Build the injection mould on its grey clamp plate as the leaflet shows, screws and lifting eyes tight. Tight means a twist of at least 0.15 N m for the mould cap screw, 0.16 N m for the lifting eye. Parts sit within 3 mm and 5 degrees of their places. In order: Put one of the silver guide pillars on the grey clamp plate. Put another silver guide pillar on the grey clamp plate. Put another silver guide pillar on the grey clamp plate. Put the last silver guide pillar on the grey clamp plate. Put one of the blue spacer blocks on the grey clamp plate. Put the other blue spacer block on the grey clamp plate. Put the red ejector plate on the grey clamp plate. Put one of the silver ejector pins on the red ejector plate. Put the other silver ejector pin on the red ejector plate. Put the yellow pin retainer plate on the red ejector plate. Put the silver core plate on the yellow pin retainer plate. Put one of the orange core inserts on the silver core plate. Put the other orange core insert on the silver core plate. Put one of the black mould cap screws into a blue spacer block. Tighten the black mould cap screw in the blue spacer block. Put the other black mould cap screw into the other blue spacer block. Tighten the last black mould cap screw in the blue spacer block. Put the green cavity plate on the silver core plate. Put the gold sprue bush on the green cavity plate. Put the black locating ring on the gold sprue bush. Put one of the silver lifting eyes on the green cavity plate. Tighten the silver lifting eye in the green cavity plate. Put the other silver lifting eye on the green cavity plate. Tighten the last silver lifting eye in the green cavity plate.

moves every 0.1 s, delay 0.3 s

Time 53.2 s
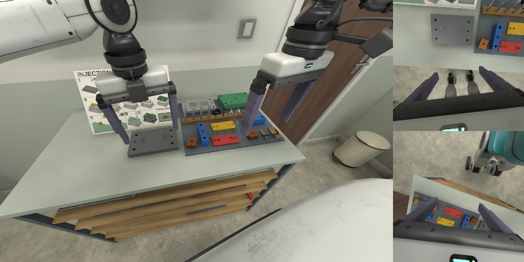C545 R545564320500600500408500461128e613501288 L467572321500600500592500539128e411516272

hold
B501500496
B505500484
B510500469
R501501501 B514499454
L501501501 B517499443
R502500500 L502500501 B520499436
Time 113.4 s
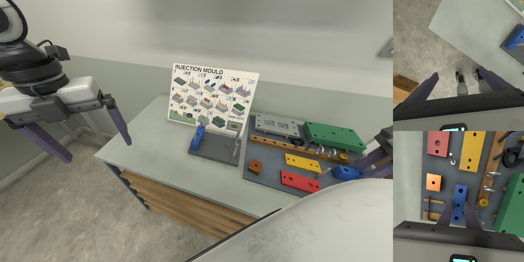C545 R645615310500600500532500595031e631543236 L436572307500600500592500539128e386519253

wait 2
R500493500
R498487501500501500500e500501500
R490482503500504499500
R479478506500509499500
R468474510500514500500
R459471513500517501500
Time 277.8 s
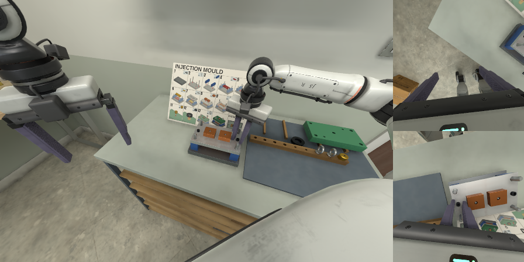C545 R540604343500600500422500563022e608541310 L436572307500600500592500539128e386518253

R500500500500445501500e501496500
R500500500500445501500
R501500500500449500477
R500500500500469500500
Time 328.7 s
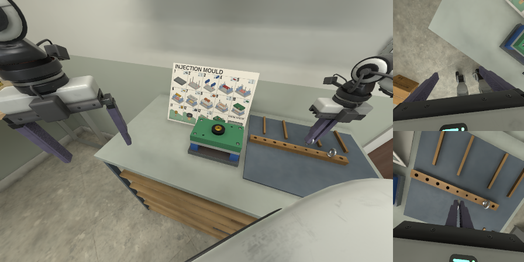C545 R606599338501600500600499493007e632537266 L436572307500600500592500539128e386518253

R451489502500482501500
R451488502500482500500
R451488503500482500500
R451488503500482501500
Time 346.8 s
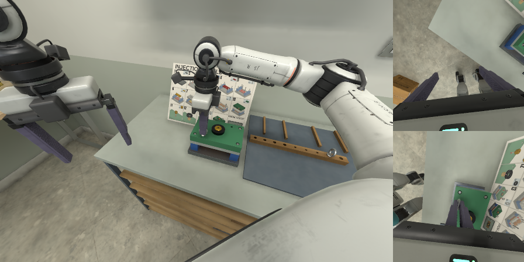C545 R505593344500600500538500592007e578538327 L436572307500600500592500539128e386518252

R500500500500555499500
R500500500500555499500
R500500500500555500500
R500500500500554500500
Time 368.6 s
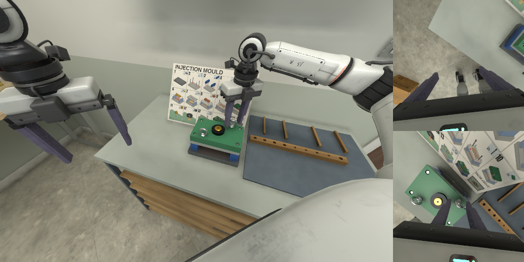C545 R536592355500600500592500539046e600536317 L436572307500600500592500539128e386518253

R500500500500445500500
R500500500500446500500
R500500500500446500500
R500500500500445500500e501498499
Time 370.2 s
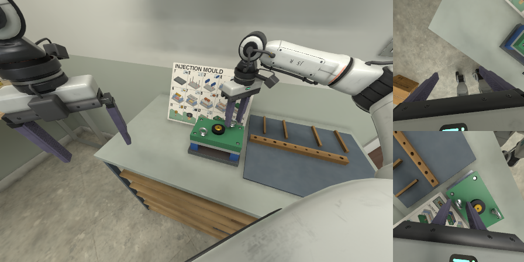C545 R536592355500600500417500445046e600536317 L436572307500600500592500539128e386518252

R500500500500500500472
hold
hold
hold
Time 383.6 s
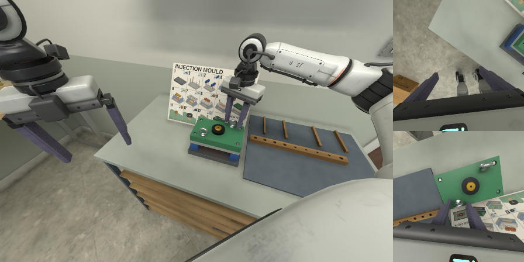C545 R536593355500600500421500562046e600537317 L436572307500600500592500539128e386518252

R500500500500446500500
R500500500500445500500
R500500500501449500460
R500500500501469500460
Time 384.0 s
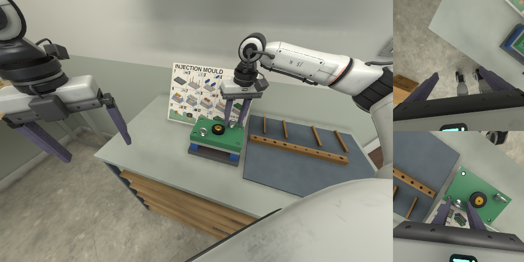C545 R536592355500600500400500493046e600536317 L436572307500600500592500539128e386518253

R500500500500489499460
hold
R500500500500500500500
R501500500500501500468
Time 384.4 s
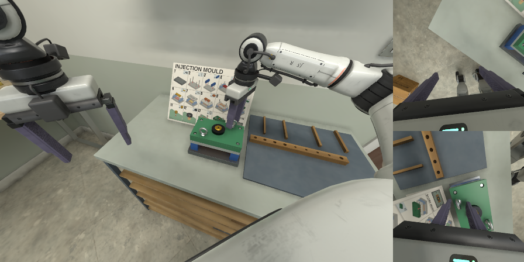C545 R536592355499600501432500426046e600537316 L436572307500600500592500539128e386518252

hold
R500500500500500500500
hold
hold
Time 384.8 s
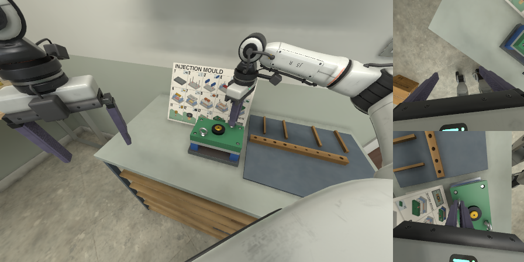C545 R536592355500600501435500424007e600537317 L436572307500600500592500539128e386518252

R500500500500523500500
R500500500500546500500e501495499
R500500500500554500500
R500500500500555501500
R500500500500555501500
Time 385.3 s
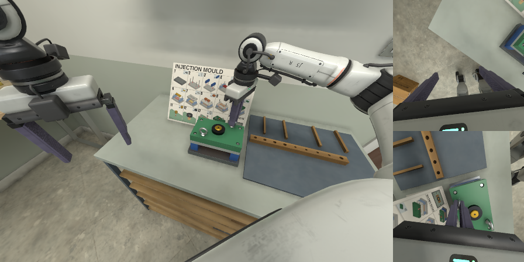C545 R536592355500600501425500434007e600537317 L436572307500600500592500539128e386518252

R500500500500555500500
R500500500500555500500
R500500500500555501500
R500500500500555501500e501496499
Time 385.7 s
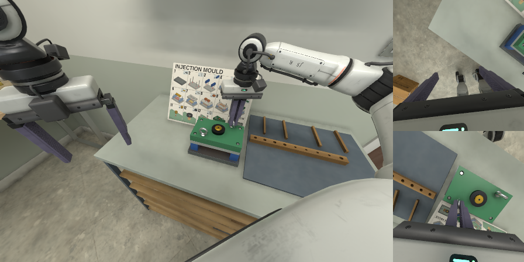C545 R536593355500600501401500510007e600536317 L436572307500600500592500539128e386518252

R500500500500555500500
R500500500500555500500
R499500500500552501500
R499500500500540501500
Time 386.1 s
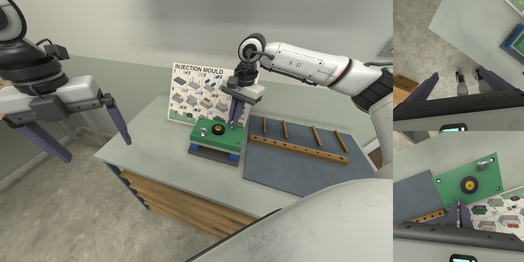C545 R536593355500600500441500581007e600536317 L436572307500600500592500539128e386518252

R499500500500527500500
R500500500500521500500
R500500500500519501500
R500500500500512501500
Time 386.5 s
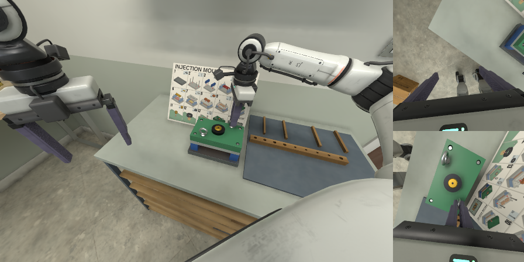C545 R536593355500600500511500599007e599536317 L436572307500600500592500539128e386518252

R499500500500505500500
hold
hold
R500500500500502500512
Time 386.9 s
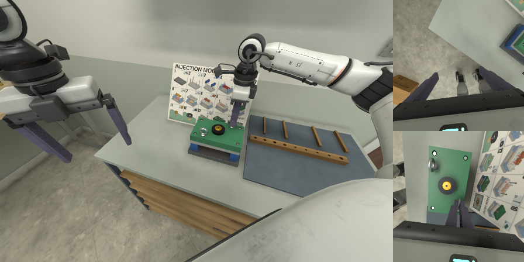C545 R536593355500600500534500594007e600536317 L436572307500600500592500539128e386518252

hold
hold
hold
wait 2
R500495500
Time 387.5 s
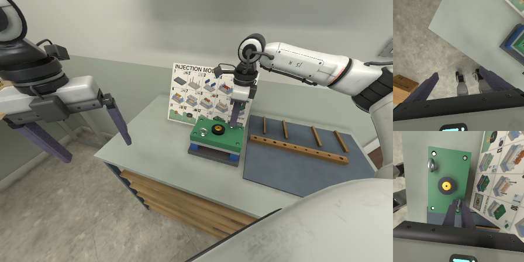C545 R536593355500600500535500594019e600536317 L436572307500600500592500539128e386518252

R500488500
R499478499
R498471497500500500540
R496469489500500500540
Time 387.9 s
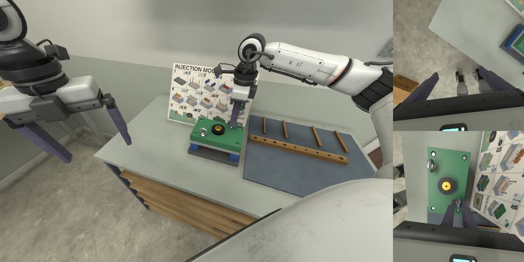C545 R536592355500600500536500593019e599536317 L436572307500600500592500539128e386518252

R492471480500500500540
R488473471500500500540e497486500
R486475465500500500540e496485500
R486479466499500500540e496483499
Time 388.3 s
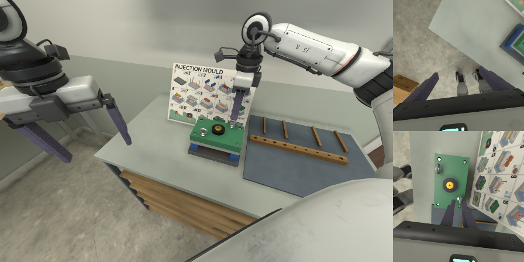C545 R535581353500600500536500593032e598532317 L436572307500600500592500539128e386518252

R488482471e495482499
R492487480
R495492488
R498497494
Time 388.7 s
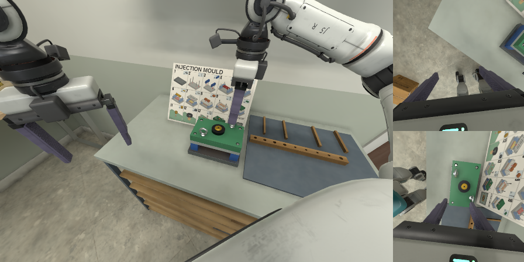C545 R529569339500600501536499593080e597526317 L436572307500600500592500539128e386518253

hold
hold
hold
hold
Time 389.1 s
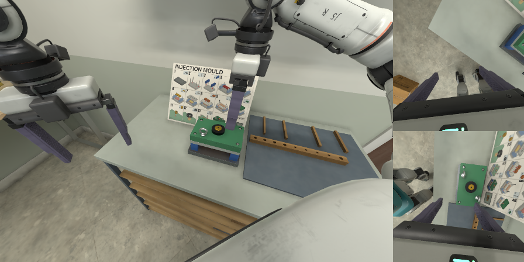C545 R527566333500600500536500593099e596523317 L436572307500600500592500539128e386518252

hold
hold
hold
hold
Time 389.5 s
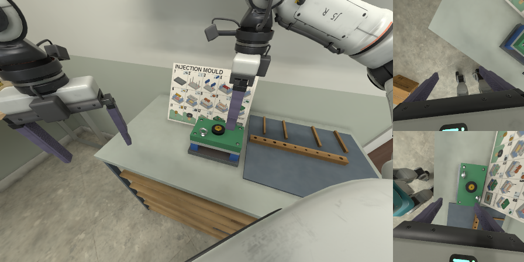C545 R527566333500600500536500593099e596523317 L436572307500600500592500539128e386518252

hold
hold
hold
hold
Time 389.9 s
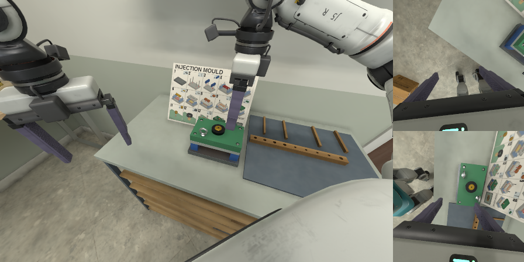C545 R527566333500600500536500593099e596523317 L436572307500600500592500539128e386518252

done
